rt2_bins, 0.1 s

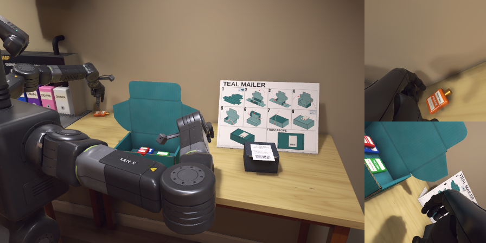R 445 -370 132, 39 -15 -91, 79 55 26, 46, tips 16 16 125, 21 76 126, 4 77 126, -12 77 122, -27 80 110. L 703 395 90, -5 9 -99, -87 -50 0, 39, tips 15 -10 124, 15 -84 125, 6 -44 74, -10 -40 66, -21 -39 60. Base. Camera -322 -750 608, 78 47 -40, 51 -86 -2

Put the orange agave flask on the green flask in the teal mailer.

0 128 128 128 128 128 128 134 128 128 128 128 128 128 128 128 128 128 128 128 128 128 128 131 132 119 124 125 128 150 128 128 128 128 128 128 128 128 128 128 128 128 128 128 128 128 128 128
